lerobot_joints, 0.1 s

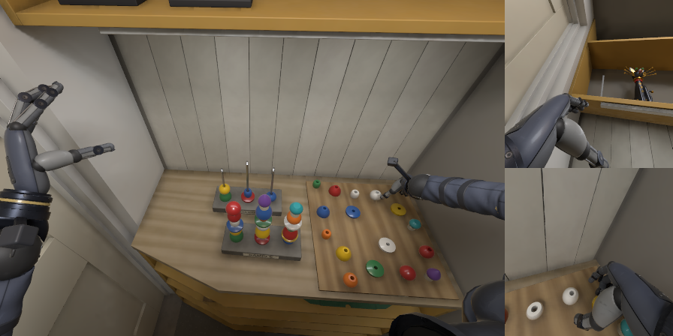R joints 51 71 -95 65 33 -25 118, 501 -646 102, 28 13 -95, 41 -91 0, 43, tips 15 7 125, 15 87 126, 6 43 74, -10 40 66, -21 39 59. L joints 4 34 -4 132 -11 -10 89, 517 182 554, 72 -69 -3, -41 -39 -82, 96, tips 15 12 123, 21 -106 124, 4 -106 125, -13 -107 122, -28 -104 102. Torso joints 896. Camera 127 -20 787, 66 -17 -73, -25 -97 0
{"right_j1.pos": 51.1, "right_j2.pos": 70.6, "right_j3.pos": -95.5, "right_j4.pos": 64.8, "right_j5.pos": 33.5, "right_j6.pos": -24.8, "right_j7.pos": 118.1, "right_grip.pos": 45, "right_thumb_x.pos": 14.7, "right_thumb_y.pos": 6.7, "right_thumb_z.pos": 124.6, "right_index_x.pos": 14.8, "right_index_y.pos": 86.8, "right_index_z.pos": 125.9, "right_middle_x.pos": 5.9, "right_middle_y.pos": 43.2, "right_middle_z.pos": 74.1, "right_ring_x.pos": -10.0, "right_ring_y.pos": 40.4, "right_ring_z.pos": 65.9, "right_little_x.pos": -21.1, "right_little_y.pos": 39.3, "right_little_z.pos": 59.3, "left_j1.pos": 3.6, "left_j2.pos": 33.8, "left_j3.pos": -4.4, "left_j4.pos": 131.6, "left_j5.pos": -11.0, "left_j6.pos": -10.2, "left_j7.pos": 88.5, "left_grip.pos": 100, "left_thumb_x.pos": 15.1, "left_thumb_y.pos": 12.0, "left_thumb_z.pos": 123.1, "left_index_x.pos": 21.1, "left_index_y.pos": -105.7, "left_index_z.pos": 124.2, "left_middle_x.pos": 4.0, "left_middle_y.pos": -106.2, "left_middle_z.pos": 125.3, "left_ring_x.pos": -12.5, "left_ring_y.pos": -106.9, "left_ring_z.pos": 121.5, "left_little_x.pos": -28.1, "left_little_y.pos": -104.4, "left_little_z.pos": 102.2, "t1.pos": 896.2}

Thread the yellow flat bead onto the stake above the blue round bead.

{"right_j1.pos": 46.7, "right_j2.pos": 69.0, "right_j3.pos": -96.0, "right_j4.pos": 56.8, "right_j5.pos": 33.9, "right_j6.pos": -17.1, "right_j7.pos": 118.1, "right_grip.pos": 45, "right_thumb_x.pos": 14.6, "right_thumb_y.pos": 6.9, "right_thumb_z.pos": 124.6, "right_index_x.pos": 14.8, "right_index_y.pos": 86.9, "right_index_z.pos": 125.9, "right_middle_x.pos": 5.7, "right_middle_y.pos": 43.4, "right_middle_z.pos": 73.8, "right_ring_x.pos": -10.0, "right_ring_y.pos": 40.4, "right_ring_z.pos": 65.3, "right_little_x.pos": -20.7, "right_little_y.pos": 39.4, "right_little_z.pos": 59.5, "left_j1.pos": 3.6, "left_j2.pos": 33.7, "left_j3.pos": -4.4, "left_j4.pos": 131.5, "left_j5.pos": -11.0, "left_j6.pos": -10.2, "left_j7.pos": 88.5, "left_grip.pos": 100, "left_thumb_x.pos": 15.1, "left_thumb_y.pos": 12.0, "left_thumb_z.pos": 123.1, "left_index_x.pos": 21.1, "left_index_y.pos": -105.7, "left_index_z.pos": 124.2, "left_middle_x.pos": 4.0, "left_middle_y.pos": -106.2, "left_middle_z.pos": 125.3, "left_ring_x.pos": -12.5, "left_ring_y.pos": -106.9, "left_ring_z.pos": 121.5, "left_little_x.pos": -28.1, "left_little_y.pos": -104.4, "left_little_z.pos": 102.2, "t1.pos": 896.2}
